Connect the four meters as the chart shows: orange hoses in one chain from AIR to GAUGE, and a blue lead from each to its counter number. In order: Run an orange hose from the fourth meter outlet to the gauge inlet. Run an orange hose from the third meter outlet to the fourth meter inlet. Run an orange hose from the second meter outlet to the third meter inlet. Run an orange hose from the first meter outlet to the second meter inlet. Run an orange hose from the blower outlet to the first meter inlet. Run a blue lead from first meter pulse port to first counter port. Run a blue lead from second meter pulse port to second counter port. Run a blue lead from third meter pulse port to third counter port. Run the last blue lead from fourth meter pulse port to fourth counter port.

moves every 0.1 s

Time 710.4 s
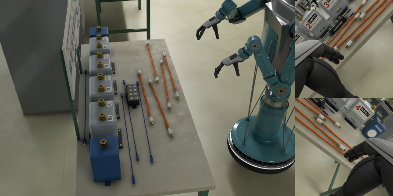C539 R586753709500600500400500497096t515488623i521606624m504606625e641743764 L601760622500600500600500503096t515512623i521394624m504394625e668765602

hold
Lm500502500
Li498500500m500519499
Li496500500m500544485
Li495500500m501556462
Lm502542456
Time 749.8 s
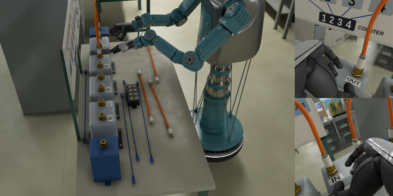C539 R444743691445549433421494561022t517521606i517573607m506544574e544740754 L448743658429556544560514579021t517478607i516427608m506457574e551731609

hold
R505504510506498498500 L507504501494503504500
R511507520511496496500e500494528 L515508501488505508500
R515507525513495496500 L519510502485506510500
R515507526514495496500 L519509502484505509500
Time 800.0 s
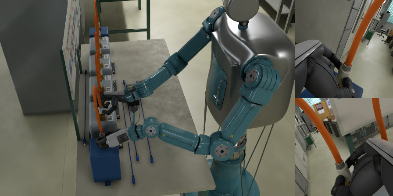C539 R442743527445548432421494560007t519531606i518561608m507545563e529731604 L447748494429548551560504580007t518469606i518439608m506455563e566743478

R500504501t500519490i505479486 L500504501t500481490i505521486
R500506502t500520489i505478485 L500505502t500480489i505522485
R500509502 L501508502
R500512502 L501512501
R500512502 L501515501
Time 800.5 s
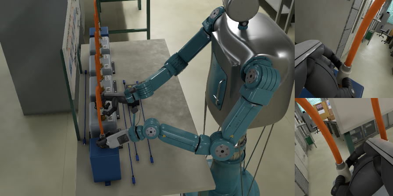C539 R442745527444547432420494560007t519531606i518561608m507545563e530732604 L447749494429548551560504580007t518469606i518439608m506455563e566744478

R501513502 L502514501
R500516502 L502517500e504502500
R500518503 L502520500e504502500
R501521503t501521488i505478486 L502523501t502480489i504522486e505503502
R501523503 L502524501
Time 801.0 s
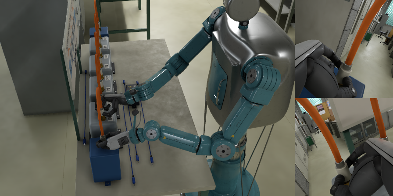C539 R443747527444546431420493560007t521531606i518561608m507545563e531732604 L447751494428547552560505580007t520468605i519438608m506455563e567744478

R501519503 L503522501
hold
hold
hold
R500514502 L502516501
R500511501 L501512501
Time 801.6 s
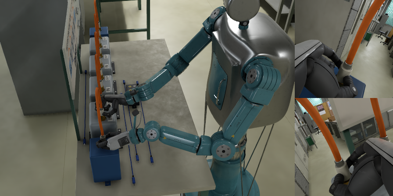C539 R443747527444547431420493560007t522532606i518562608m507545563e531732604 L447752494428547551560505579006t521468605i519438608m506455563e567744478

R500507501 L500508502
R500504500 L499504502
R499500499 L499501502
R499498498 L498498502
R499498498 L498498502
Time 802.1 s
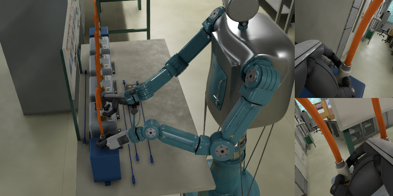C539 R443747527445548432421494561007t520532606i518562608m507545563e531732603 L447751494429549551560504580006t519468605i519438608m506455563e566744478

hold
L499499501
hold
Rt500516493i503483490 Lt502485493i503517490
R499500499t500505497i501493497 L499500501t501495498i501507497
R499501499t500499500i499500500 L499501501t500501500i501500500
Rt500498500i498501500 Lt500502500i501499500
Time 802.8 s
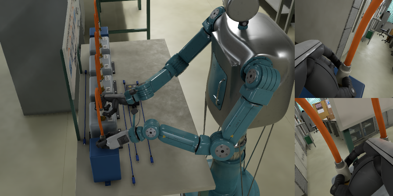C539 R443747527444548432421494561008t520531606i518563609m507545563e531732603 L447751494429549551560504580007t518468606i518437609m506455563e566744478

R499501500t500499500i500499500e498498502 L499501501t500501500i500501500
R505499503t500499500i500500499e500501506 L505499499t500501500i500501500
R512496507t499496501i499503499e504506512 L514496496t500504501i500497499
R523492513t497490500i498510498m500499505e509511519 L525493492t499511501i499490498m500501505
R531490516t497491501i498511498m500499506e512513524 L534490491t498509502i498491497m500502507
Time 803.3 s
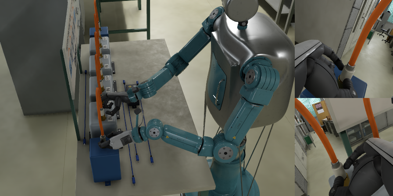C539 R447745530445548432421494561015t519526607i517567608m507545563e532735608 L452749493429549551560503580015t518474606i518432609m506455564e571745476

R532493513t497495500i499507499m500500506e513512520 L535492495t498505500m500502507
R529498507i500501500m500500506 L531498500i499499500m500500506
R528500504m500499505 L529500503i500502500m500500505
R527500504m500499504 L527500503e524504496
R518500503 L517500502
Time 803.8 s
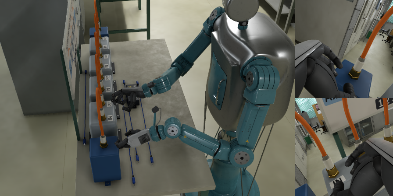C539 R463743535445548432421494561022t517521607i517573607m507543573e539740616 L469747493429549551560504580022t516479606i517427607m506457574e586748473

Rm500500501
R500501499 L500501500
hold
hold
hold
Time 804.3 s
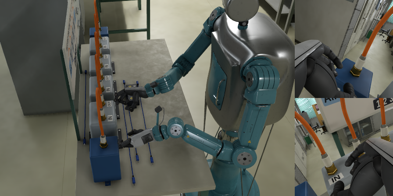C539 R465743535445548432421494561022t516521606i517573607m507543574e540741616 L470747493429549551560503580022t516479606i517427607m506457574e587748473

hold
R500500499
hold
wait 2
R501503510506497499500t501505500i501495500 L503502498493504498500t501495500i501505500
R503505520513495497500 L505504496486508497500
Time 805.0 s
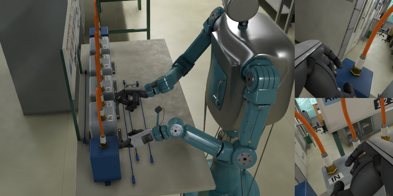C539 R465743536446550433420493559021t517522607i517572607m507543574e540741617 L471748493431551551562506578020t516478606i517428607m506457574e587748471

R504506524516494496500i500495500e491491526 L506505496484510496500
R504506524516493496500i500495500 L507505496484510496500i500502500
R503507524516493496500t500501500i500496500 L507505495483510495500t500499500
R503507523517494496500t500502500 L507505495483509495500t500501500i500502500
R503507523517494496500t500503500i500498500 L507505496484509495500t500494497i501508497m500500498
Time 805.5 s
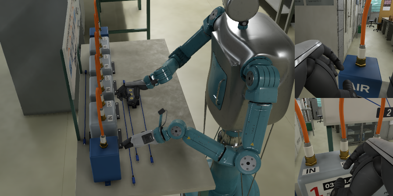C539 R467748549457572445413482546012t517527607i518565607m507543574e536736630 L475751490444571543575522562014t517474606i517433607m506457574e586741458

R503506523516493496500t500501500i500499500 L507505497484510496500t500499500i500501500m499500500
R503506523516493496500t500504498i501495498m500500499e492487521 L507505497484510496500i500498501m500500501
R503507523516494496500t500501500i500499500m500500501e492487519 L507505496484510495500i499496502
R503507523516494497500t500503499i500497499m499500500 L507505496484510495500
R504507523516493496500t500500501i499502501m500500501 L507505496483510496500
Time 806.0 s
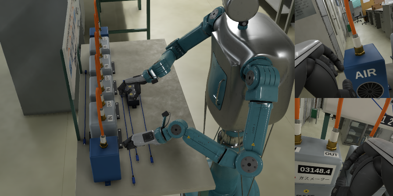C539 R469752562467588465407477529007t517530606i518562607m506543574e533730640 L479754488457586528587530540012t517472606i517434608m506457574e584734448

R504507523516493496500 L507505497483510496500e494485486
R503507523516494496500 L507505497484510495500
R503507522516494496500 L507506497484509495500
R503507522516494496500 L507506497484509495500
R504507522517494496500 L507506497484510496500
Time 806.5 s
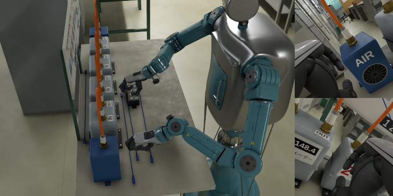C539 R471756575476596489403477511008t517530607i518563608m507543574e531725647 L483758485468595507594531514012t517472606i517434608m506457575e582728443

R504508522517493496500 L508506497484510495500
R504508523516493496500e497488511 L508507497484510495500
R503508522516494496500e497489510 L507506497483510496500
R503508522516494496500e498491509 L507506498484510496500
R504509522516494496500e499492508 L508506497484509495500
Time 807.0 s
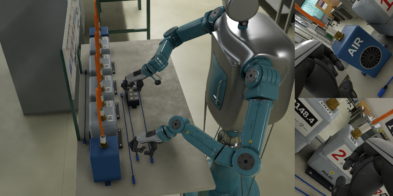C539 R474760588482597516402483493008t517530607i518563608m507543574e530720652 L488761483475595484597523488012t517472606i517434608m506457575e579724440

R504509523516494496500 L508507497484509495500
R504509522516494497500 L507508497484509496500
R504511521515494497500 L505510497484509496500
R503515519514494497500 L502513497486508496500
R501520516512495497500 L498519497488507496500
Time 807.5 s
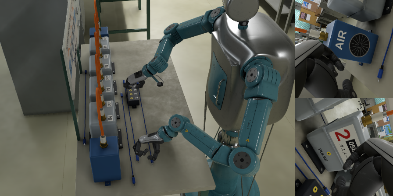C539 R476766600484590540403493478008t517530607i518563608m507543574e530717656 L491766480478589461594509468012t517472606i517434608m506457575e576723440

R500524513510496497500 L495524497490506497500
R499530510508497498500 L490528497492505498500
R498534508506498499500 L485533497494504499500
R497539505504499499500e502510492 L480539497496502499500
R496540502 L478540497498501499500
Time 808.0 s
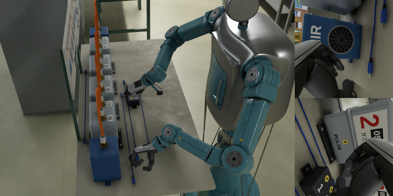C539 R475782606485584552404500473008t517530607i518563608m507543574e532721653 L484782478478584450592500460012t517473606i517434608m506457575e572728446

R497527500500499500500 L486527498
L495510500
hold
hold
L496517500500500501500e497503505
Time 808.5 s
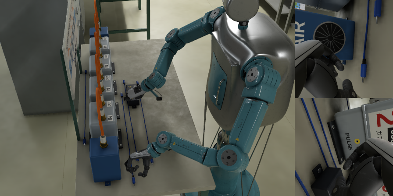C539 R474789606485584552404500472008t517530607i518563608m507543574e532723652 L481789478478584450591500459012t517473606i517433608m506457575e570730450

L493532500
L494534500
L497525500500498500500
L501513502500492500500
L503504504500485501500
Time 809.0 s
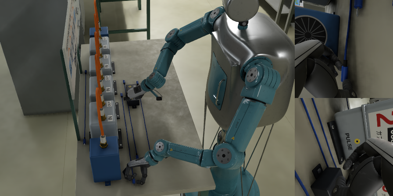C539 R474789606485584552404500472008t517530607i518563608m507543574e532723652 L478802477480584449593500464012t517472606i517434607m506457575e568735457

L505502505500482500500
L505502505500481500500
L505502505500481500500
L504502505500480499500
L503502504500480499500t501501500
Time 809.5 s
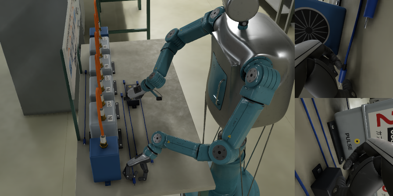C539 R474789606485584552404500472008t517530607i518563608m507543574e532723652 L481802480498584445600501497012t517472606i517433608m506457575e566740468

L502502504500482499500
L501502503500489500500
hold
Lt501500501
Lt500498501i500503501
